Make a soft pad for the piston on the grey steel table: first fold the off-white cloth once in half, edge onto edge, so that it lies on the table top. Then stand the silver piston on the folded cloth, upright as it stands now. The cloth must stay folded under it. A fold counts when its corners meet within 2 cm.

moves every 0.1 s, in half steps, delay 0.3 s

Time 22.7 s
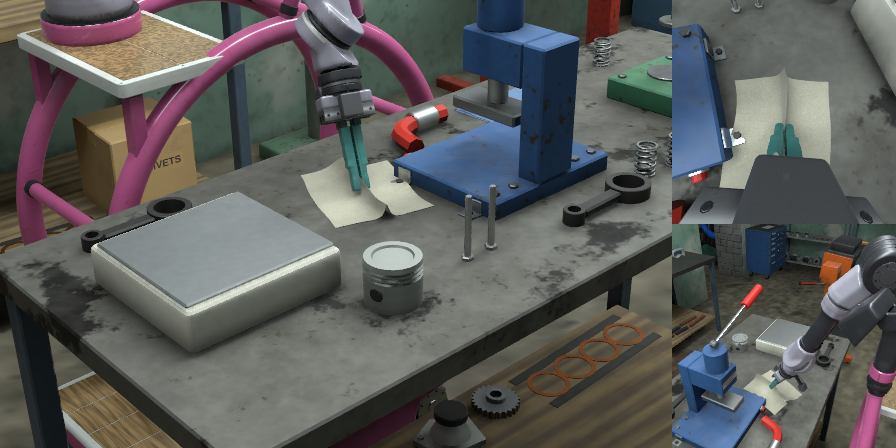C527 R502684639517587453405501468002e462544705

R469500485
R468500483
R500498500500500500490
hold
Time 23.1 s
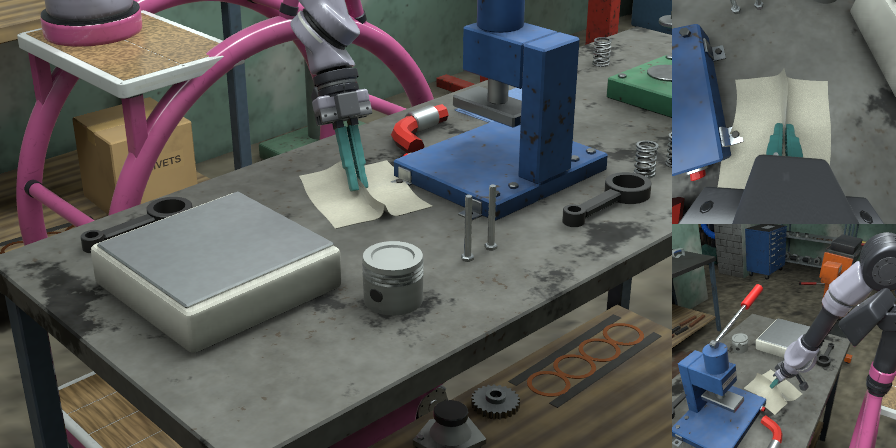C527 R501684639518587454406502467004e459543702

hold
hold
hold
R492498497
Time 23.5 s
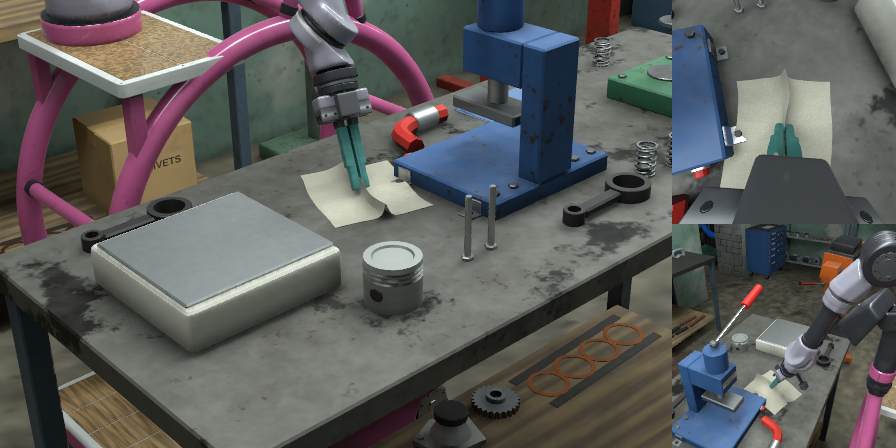C527 R502684639520587455406504466002e457542699

hold
hold
R496488498498500502500
R500476500498498502500
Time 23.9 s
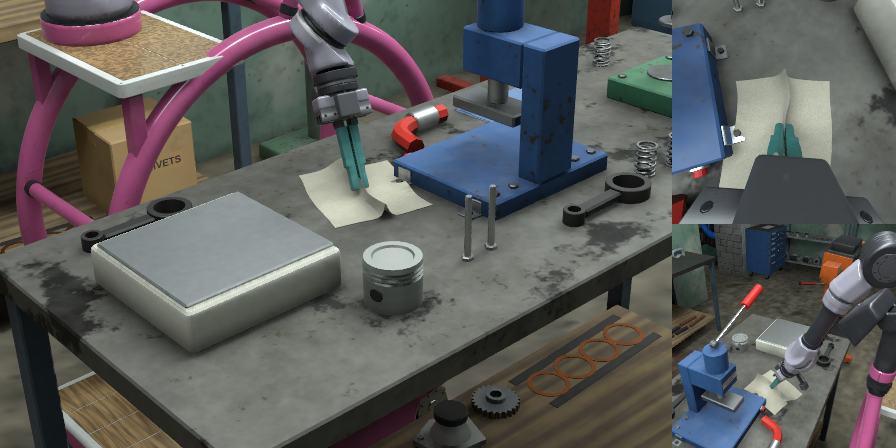C527 R502684639519587455406504466002e458542700

R504470502498494502500e505484531
R508470503498492502500e505486531
R506478501e504490521
Re503496510
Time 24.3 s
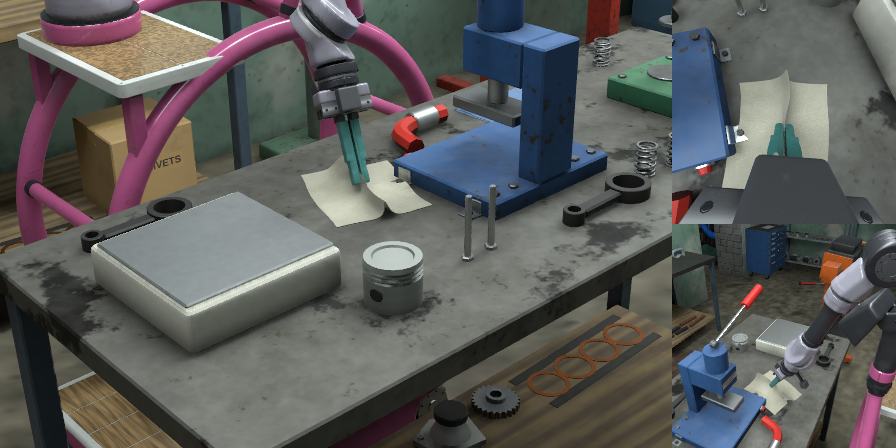C527 R502681640520587455406503465002e458541702

hold
hold
hold
R498514502500506500500e512512503
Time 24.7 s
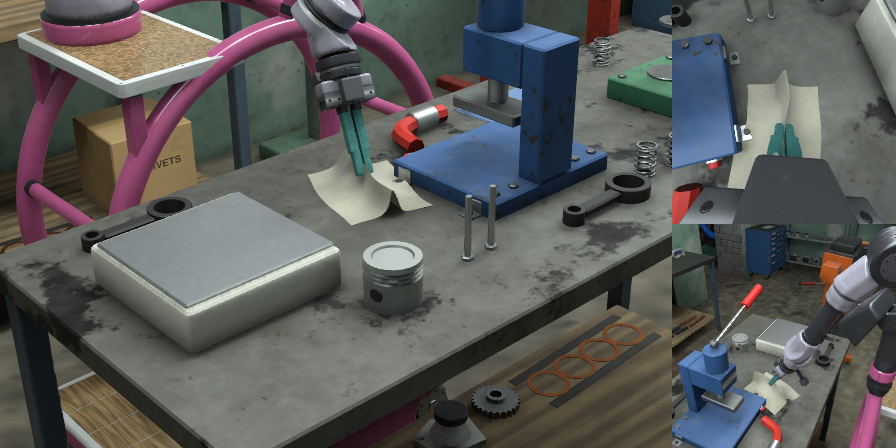C527 R504678640521587455408503462002e458539706

R500530504500510500500e522526502
R502534504498508500500
R502526502
R502516502
R502510504500500500516
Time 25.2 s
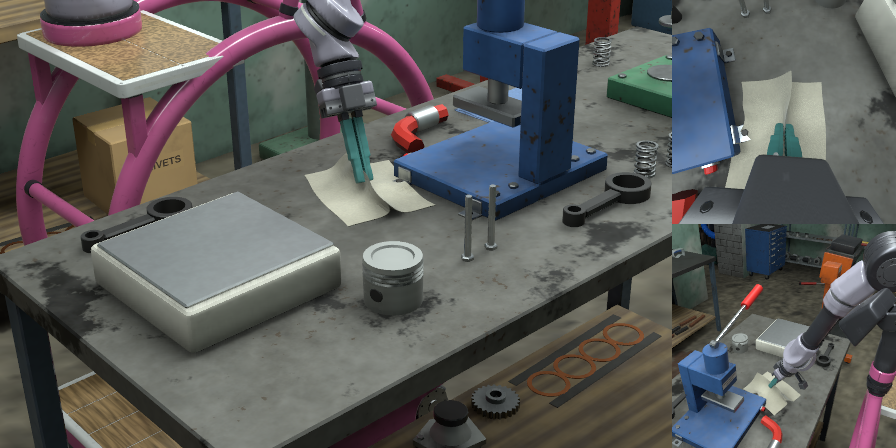C527 R504682640519587455406503466002e461542706

R500504502
hold
R500504502502500500500
hold
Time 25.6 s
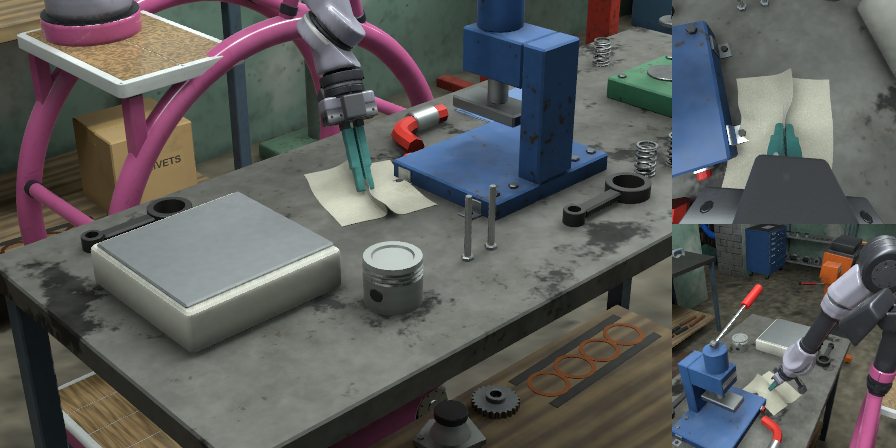C527 R504685640518587454406502467002e461544703

hold
R498504502500500500522
R490504499
R482504496500500500522
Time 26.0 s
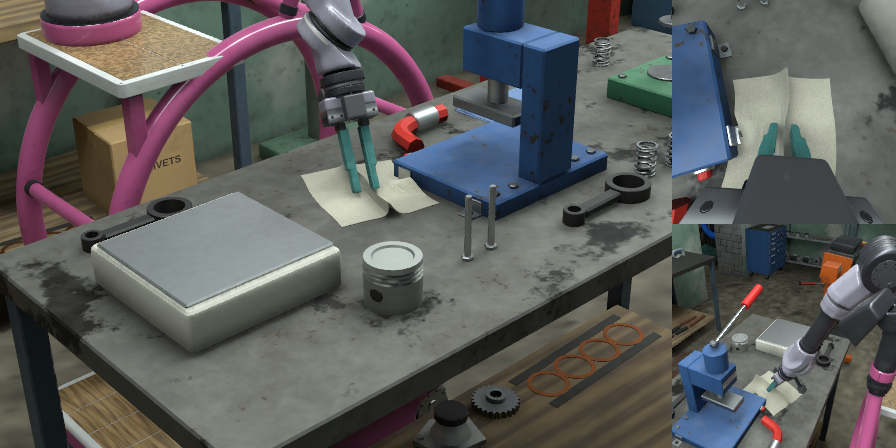C527 R504685640519587454406503467018e461544703

R476504496
R474504495
R476504496502500500500
R479504494
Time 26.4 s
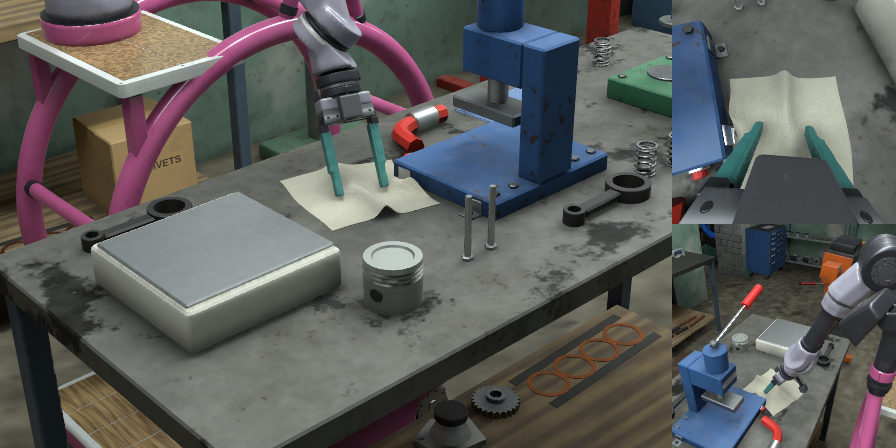C527 R502685640519587454406502467061e459544701

R481504494e488498483
R482502496
R486492497
R486480497500500500490
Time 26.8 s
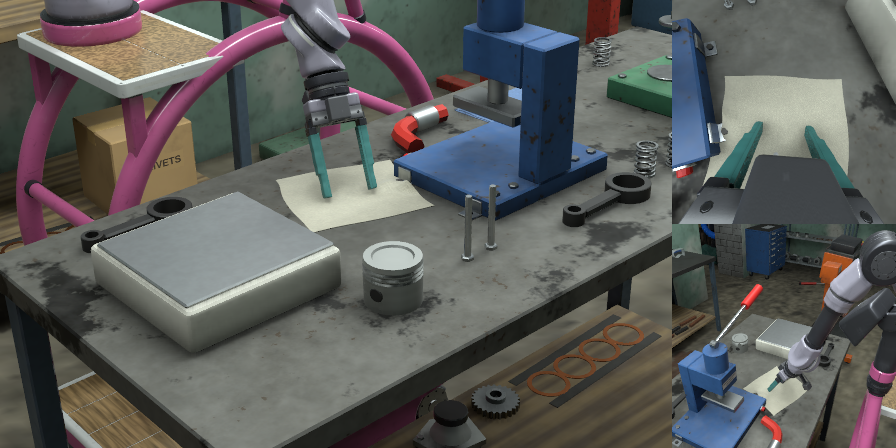C527 R497685638518587454406502467061e456542697

R490462497500500500478
R490454499500500500464
R492454499e494468536
R492462499
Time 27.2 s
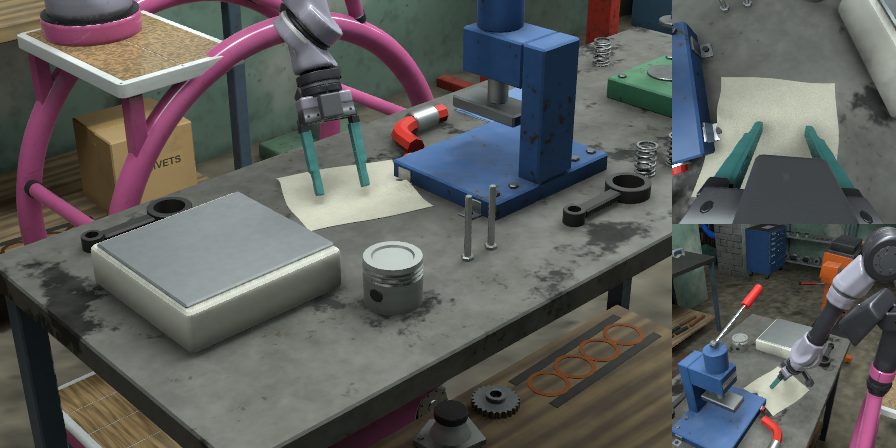C527 R495683637518587454406502467062e453540696

R496476502
hold
hold
hold
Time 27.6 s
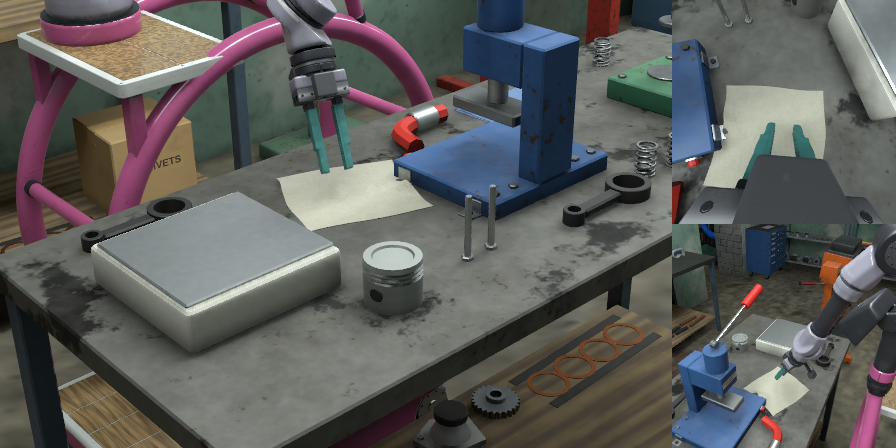C527 R493674637519587454406503467026e452534702

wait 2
R500498500
R496496496500502500500
R493496491498502502500e500500498
R491494485496502504500e498502496
R486494478495504506500e498502496
R483492474493506505500e500502496
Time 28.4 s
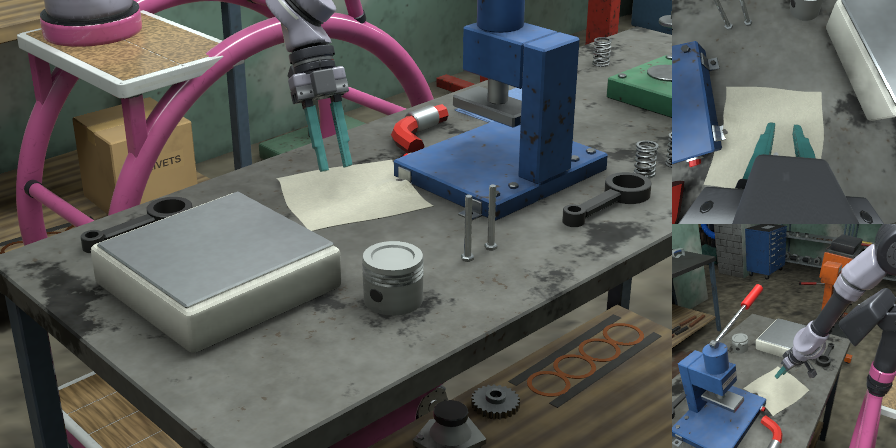C527 R493674636518587454406502467026e452534703

R477492471493506507500e499502494
R471490471495506510500e499502494
R465492468495508512500
R463492470497508514500
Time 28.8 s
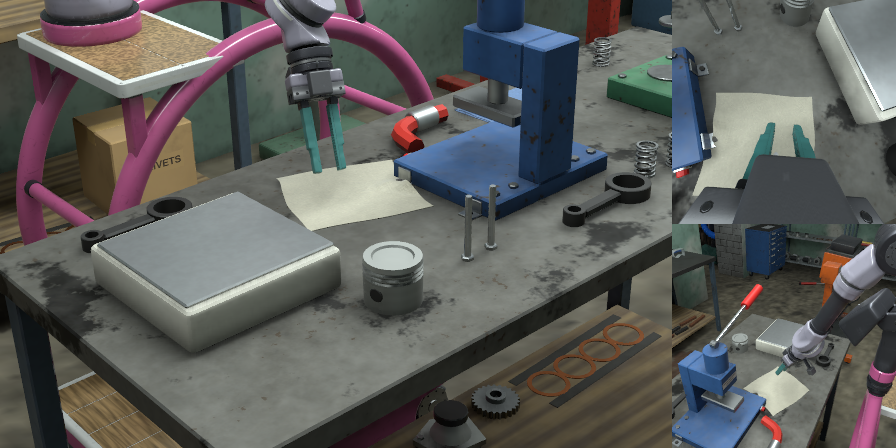C527 R490673632514586451405498470026e452534702

R458494474498510516500e499504492
R454496477500510516500e500504496
R451498485504510517500e503506494
R449500489508510517500e497504490
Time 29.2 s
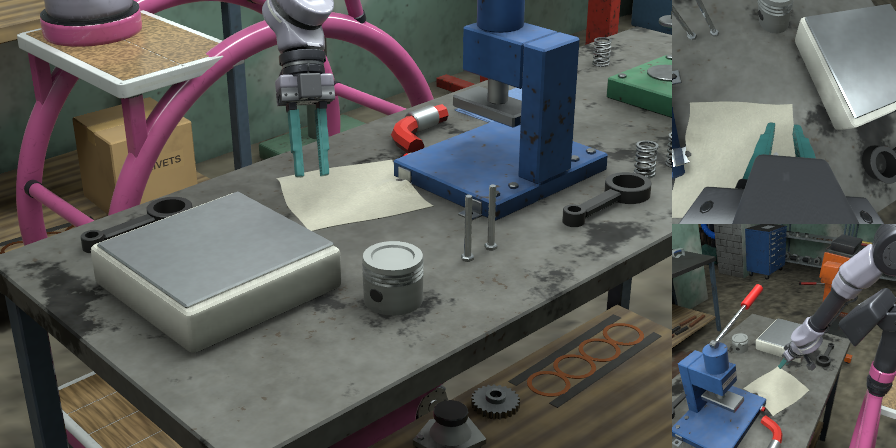C527 R483672625505585447404490475026e451535700

R454502497512510515500e497506490
R457506504517508514500e499506490
R463508512519506512500e499506490
R470508517521506510500e497506488
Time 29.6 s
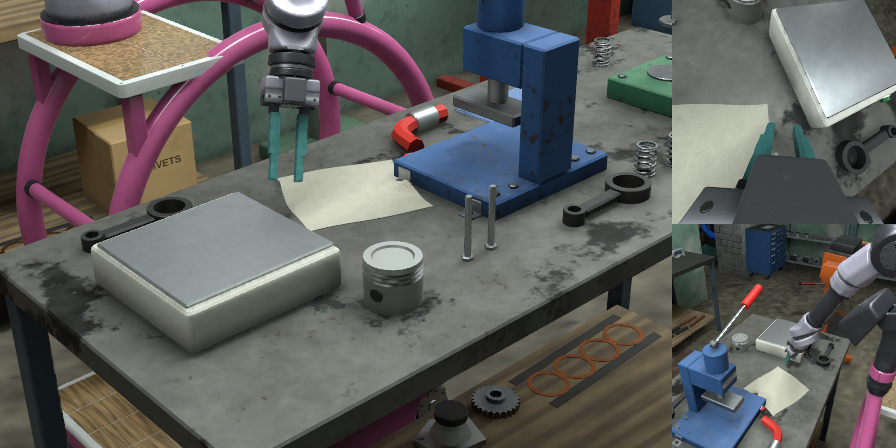C527 R473671621491586450404479481026e451536699

R482510522526504505500e497506488
R489510527526502501500e497506490
R499508528526500497500e497504490
R507508529527498493500e495504489
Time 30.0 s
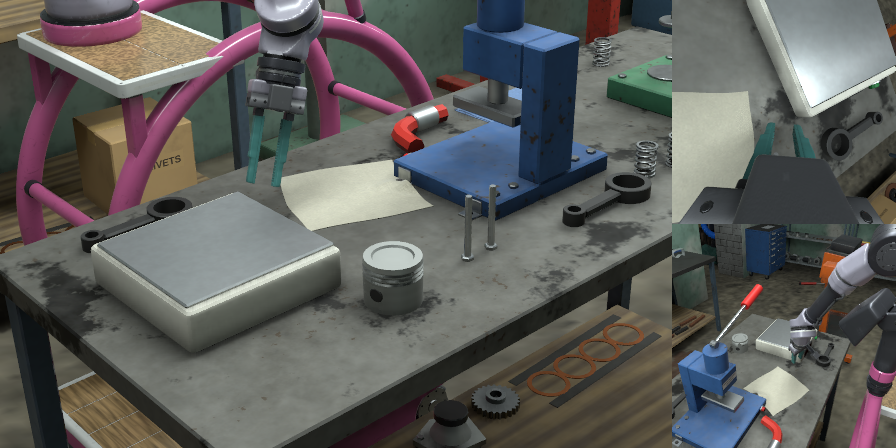C527 R465673623481591462405473483026e450537697

R515506526525496489500e495504487
R524504523522496486500e497504490
R530502519520496484500e497504492
R532500517518494482500e497504492
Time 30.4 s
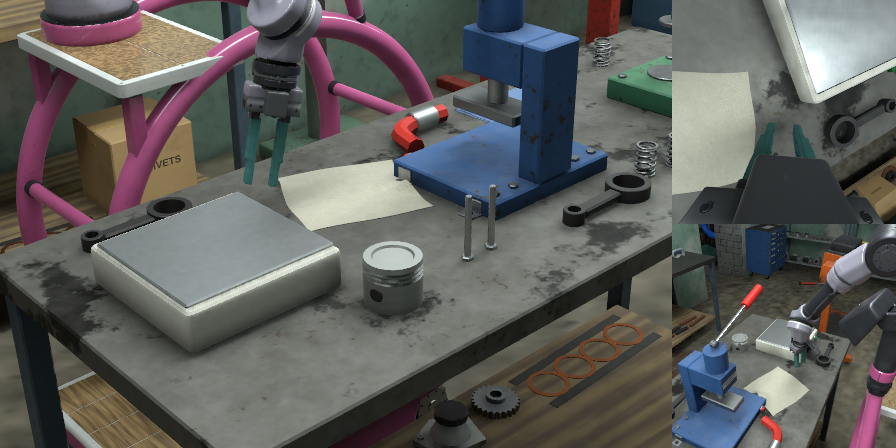C527 R465675628482596481405478479026e450538695

R531496513514494481500e497502492
R531496509512494483500e497502494
R527494507510496485500e497502494
R524494504505496486500e497502494
